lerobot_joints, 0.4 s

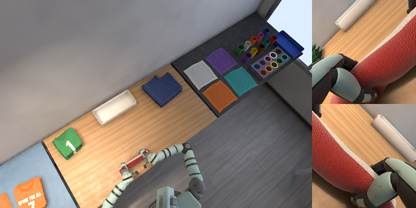R joints 86 50 -53 113 81 -107 109, 595 -73 803, 0 10 -100, 100 2 1, 25, tips 13 20 104, 18 56 105, 3 59 105. L joints 93 58 -62 113 81 -93 103, 599 91 804, 0 -10 -100, -100 8 -1, 25, tips 13 -20 105, 18 -58 105, 3 -58 106. Torso joints 81. Base. Camera 329 121 2662, 28 -28 -92, -62 -79 5
{"right_j1.pos": 86.4, "right_j2.pos": 50.2, "right_j3.pos": -52.7, "right_j4.pos": 112.8, "right_j5.pos": 81.3, "right_j6.pos": -106.7, "right_j7.pos": 108.9, "right_grip.pos": 31, "right_thumb_x.pos": 12.9, "right_thumb_y.pos": 19.6, "right_thumb_z.pos": 104.2, "right_index_x.pos": 17.6, "right_index_y.pos": 56.1, "right_index_z.pos": 105.2, "right_middle_x.pos": 3.3, "right_middle_y.pos": 59.0, "right_middle_z.pos": 104.8, "left_j1.pos": 92.6, "left_j2.pos": 58.1, "left_j3.pos": -61.8, "left_j4.pos": 113.4, "left_j5.pos": 81.2, "left_j6.pos": -92.8, "left_j7.pos": 102.7, "left_grip.pos": 31, "left_thumb_x.pos": 12.8, "left_thumb_y.pos": -20.3, "left_thumb_z.pos": 104.7, "left_index_x.pos": 17.9, "left_index_y.pos": -57.6, "left_index_z.pos": 105.2, "left_middle_x.pos": 3.4, "left_middle_y.pos": -57.9, "left_middle_z.pos": 105.5, "t1.pos": 81.1, "forward.pos": 0.0, "left.pos": 0.0, "turn_left.pos": 0.0}

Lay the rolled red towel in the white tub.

{"right_j1.pos": 89.5, "right_j2.pos": 51.0, "right_j3.pos": -51.9, "right_j4.pos": 112.7, "right_j5.pos": 85.7, "right_j6.pos": -108.8, "right_j7.pos": 109.7, "right_grip.pos": 31, "right_thumb_x.pos": 12.8, "right_thumb_y.pos": 20.4, "right_thumb_z.pos": 104.0, "right_index_x.pos": 17.6, "right_index_y.pos": 58.7, "right_index_z.pos": 105.2, "right_middle_x.pos": 3.3, "right_middle_y.pos": 58.6, "right_middle_z.pos": 103.9, "left_j1.pos": 95.5, "left_j2.pos": 58.9, "left_j3.pos": -60.8, "left_j4.pos": 113.1, "left_j5.pos": 85.6, "left_j6.pos": -94.7, "left_j7.pos": 102.4, "left_grip.pos": 32, "left_thumb_x.pos": 12.5, "left_thumb_y.pos": -20.2, "left_thumb_z.pos": 104.6, "left_index_x.pos": 17.9, "left_index_y.pos": -59.2, "left_index_z.pos": 105.2, "left_middle_x.pos": 3.4, "left_middle_y.pos": -58.0, "left_middle_z.pos": 105.4, "t1.pos": 81.2, "forward.pos": 0.0, "left.pos": 0.0, "turn_left.pos": 0.0}
